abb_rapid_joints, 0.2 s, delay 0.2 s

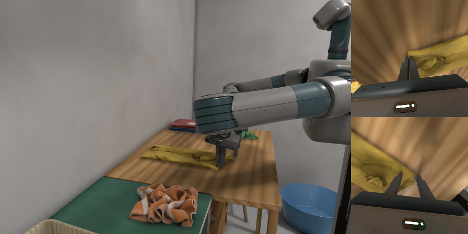R joints 75 27 -90 131 -109 94 -9, 427 -66 787, 6 2 -100, -93 -37 -6, 51. L joints 85 38 -105 130 -111 59 -4, 455 62 781, 7 -34 -94, 98 -15 13, 4. Torso joints 623. Base. Camera 334 1135 1254, 28 -93 -24, -96 -29 1
T_ROB_R: MoveAbsJ [74.7,27.2,-89.7,130.8,-108.6,93.7,-8.9], vmax, fine, tool0;
T_ROB_R: g_MoveTo 50.5;
T_ROB_L: MoveAbsJ [85.4,38.1,-105.3,130.1,-111.0,59.3,-3.8], vmax, fine, tool0;
T_ROB_L: g_MoveTo 3.5;
Set_torso [622.6];
Set_base [0.0,0.0,0.0];

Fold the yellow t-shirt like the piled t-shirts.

T_ROB_R: MoveAbsJ [74.3,27.4,-90.0,130.8,-109.3,93.3,-9.1], vmax, fine, tool0;
T_ROB_L: MoveAbsJ [85.2,37.9,-105.3,130.1,-111.4,59.3,-3.5], vmax, fine, tool0;
T_ROB_L: g_MoveTo 0.0;
Set_base [0.0,0.1,0.0];
